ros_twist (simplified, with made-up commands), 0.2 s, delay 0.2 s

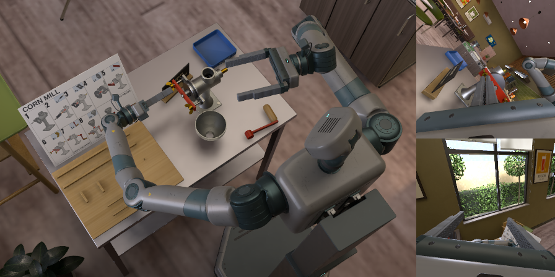R 374 130 680, 28 96 -9, 92 -29 -27, 128. L 693 190 171, 10 -99 0, -44 -5 90, 3. Camera -206 607 1920, 34 -23 -91, -50 -87 4

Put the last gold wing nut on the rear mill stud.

right_twist: {linear: {x: 0.000, y: 0.000, z: 0.000}, angular: {x: 0.00, y: 0.00, z: 0.00}}
right_gripper: {position: 0.128}
left_twist: {linear: {x: 0.022, y: 0.003, z: -0.007}, angular: {x: 0.19, y: -1.94, z: 0.00}}
left_gripper: {position: 0.000}
